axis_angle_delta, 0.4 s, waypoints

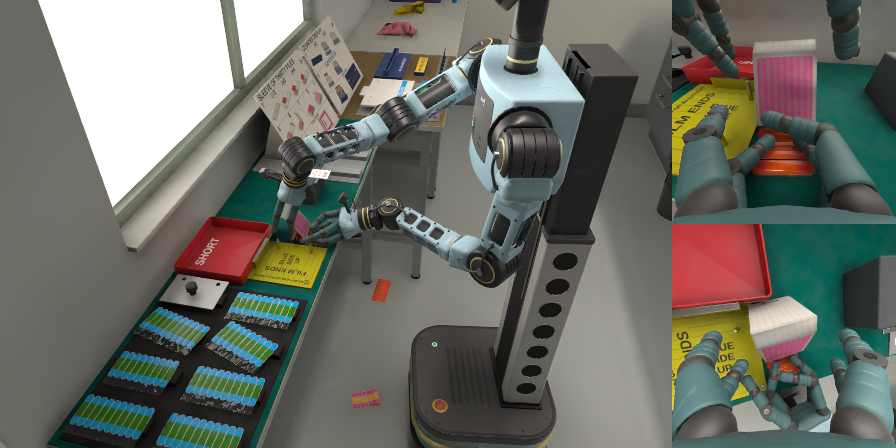R 564 3 897, 18 -33 -93, -29 -92 27, 112, tips 19 -71 129, 19 66 131, -19 62 131, -19 -49 131. L 513 -6 829, 95 -4 -30, -4 -100 0, 36, tips 19 -14 117, 19 -66 131, -19 -18 131, -19 18 131. Base. Camera 335 1083 1675, 9 -79 -60, -100 -8 -3

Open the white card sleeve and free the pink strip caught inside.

right position: 0.1 0.0 0.0; thumb: 0.0 -0.1 0.0; index: 0.0 0.0 0.0; middle: 0.0 0.0 0.0; ring: 0.0 0.0 0.0
left position: 0.0 0.1 -0.6; rotation: -0.03 1.00 0.06 0.4; gripper: 3.6; thumb: 0.0 0.0 0.0; index: 0.0 0.1 0.0; middle: 0.0 -0.1 0.0; ring: 0.0 0.1 0.1
base: 0.0 0.0 0.0
